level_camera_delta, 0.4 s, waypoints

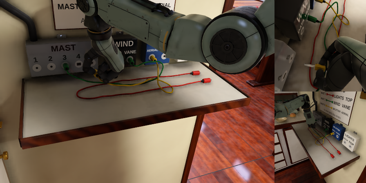R -111 363 672, -52 84 14, 85 50 16, 3, tips 21 40 129, 24 69 131, 8 54 75, -14 52 67. Camera 415, 3 52 85, 100 -6 0

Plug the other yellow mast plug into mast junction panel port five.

R490500535498505498497t502515492i503485491m500500501r500500500
